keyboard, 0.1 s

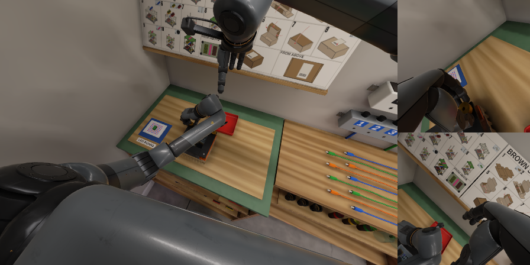R 77 260 377, 0 100 0, 27 0 96, 96, tips 17 -13 122, 29 106 123, 6 107 125, -18 107 121. L -41 611 474, 1 100 1, 93 0 -38, 21, tips 17 -27 123, 25 -63 124, 6 -65 124, -14 -42 57. Base. Head 16 56. Camera 713, 0 83 56, 100 0 0

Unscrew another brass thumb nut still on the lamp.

L> r2 s1 e9 z2 thumb 0 2 0 index 0 -1 0 middle 0 -1 0
